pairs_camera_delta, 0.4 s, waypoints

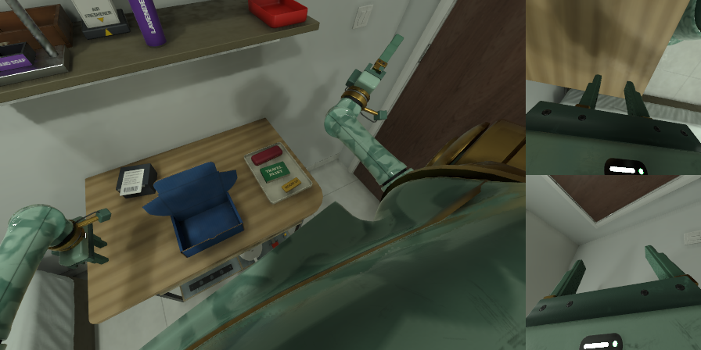R 324 -315 549, 57 -82 -5, 14 3 99, 101. L -460 221 596, 0 58 82, 46 72 -51, 40. Base. Camera 1561, 0 -58 -82

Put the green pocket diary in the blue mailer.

R: position x=-134 y=+10 z=+15 rotation rx=-8.7 ry=+27.4 rz=-32.3 grip=-3 | L: position x=+0 y=+0 z=+0 rotation rx=+0.0 ry=-0.2 rz=-0.1
